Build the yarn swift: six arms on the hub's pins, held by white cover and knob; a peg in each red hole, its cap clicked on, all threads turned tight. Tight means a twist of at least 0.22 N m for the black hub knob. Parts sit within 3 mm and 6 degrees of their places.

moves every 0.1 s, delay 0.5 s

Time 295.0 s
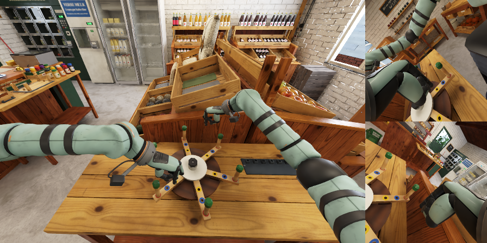C537 R524598375480598503420482557000t518537568i514541605m505537562e582578301 L502596301518598493402518496000t517463568i515461604m505463562e403548297 E501532

L502506498
R500501499i500501500
hold
hold
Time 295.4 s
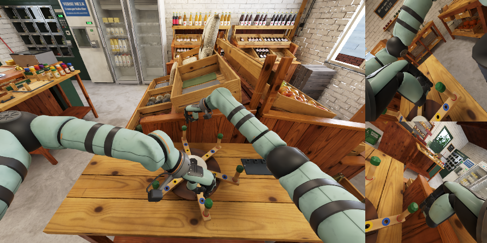C537 R506602380480598503420482557000t518537568i514540604m505537562e568576304 L521601294518598492402518500000t517463568i515460605m505463562e418550304 E501532

hold
R500502499i500501500 L500503499
R499506499 L500510499
R499508499i500501500 L500511499
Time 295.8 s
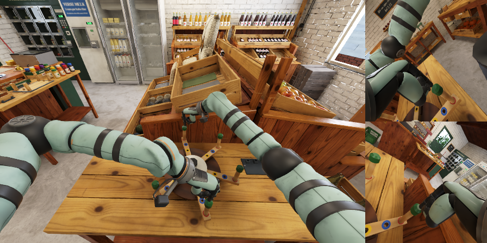C537 R505604380480598504420482557000t518537568i515538604m505537562e568577304 L521603294518598492402518500000t517463568i515460605m505463562e419552304 E501532

R500508500i499503501 L500507500
R500511501 L500508501
R500513502i499504502 L500510502
R501515503i499505502 L500511503
